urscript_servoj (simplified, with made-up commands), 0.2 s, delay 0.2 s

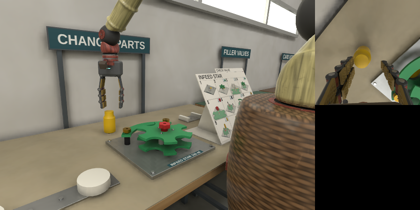R joints 10 34 29 71 0 46 59, 696 -114 952, 0 0 -100, -93 -37 0, 62. Torso joints 310. Base. Camera 182 525 1140, 41 -88 -23, -90 -43 2
servoj([0.1705, 0.5919, 0.5071, 1.2408, 0.0010, 0.7954, 1.0250])
rq_move(135)
set_torso([0.310])
set_base([0.000, 0.000, 0.0000])

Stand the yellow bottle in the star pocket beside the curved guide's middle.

servoj([0.1664, 0.6144, 0.4994, 1.2183, 0.0010, 0.8028, 1.0295])
set_base([0.000, 0.000, 0.0001])
